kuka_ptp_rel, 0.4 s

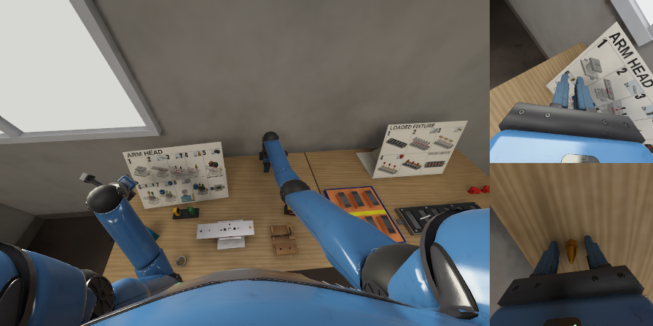R joints -5 41 47 0 -88 -82, 657 -168 15, 0 0 -100, -100 6 0, 50. L joints 30 -1 138 0 -93 -160, 452 433 229, 61 36 -71, 68 -69 24, 15. Torso joints 737. Base. Camera 104 -5 795, 60 -4 -80, -7 -100 0

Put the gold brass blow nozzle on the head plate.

R: PTP_REL {A1 0.00, A2 0.13, A3 -0.32, A4 0.00, A5 0.19, A6 0.00}
R: GRIP(8.1)
